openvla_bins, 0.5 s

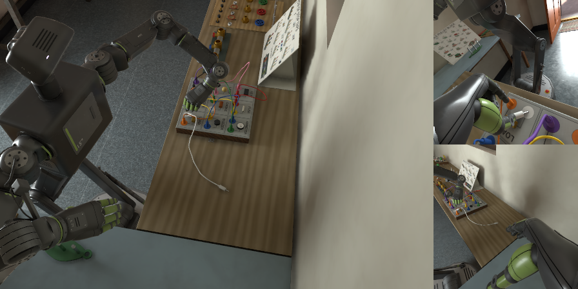R -309 163 853, -18 13 97, 94 -27 21, 96, tips 15 -12 123, 21 106 124, 4 106 125, -13 107 122, -28 104 102. L -115 -164 1521, -23 52 82, 73 -46 50, 12, tips 15 -28 124, 15 -67 126, 6 -43 74, -10 -40 66, -21 -39 60. Base. Camera 1247, 2 -59 -81

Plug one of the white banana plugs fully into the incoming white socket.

128 128 128 128 128 128 255 128 128 128 128 128 128 128 128 128 128 128 128 128 128 128 129 140 142 146 114 145 32 128 128 128 128 128 128 128 128 128 128 128 128 128 128 128 128 128 128
